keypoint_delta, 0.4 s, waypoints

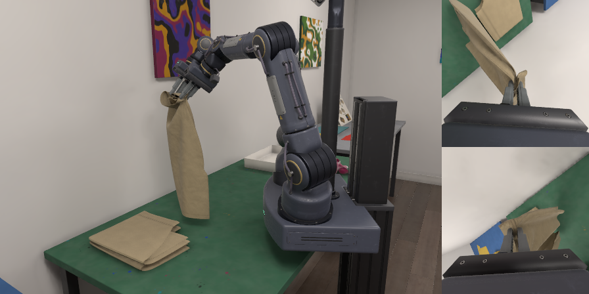R -186 120 1356, -58 80 -18, 72 60 36, 9. L -136 123 1256, -68 71 18, -72 -59 -36, 7. Base. Camera 1416, 0 24 97, 100 2 0

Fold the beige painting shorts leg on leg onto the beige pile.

R456500482513503475503497477 L474501495497500469487496471 B499499500
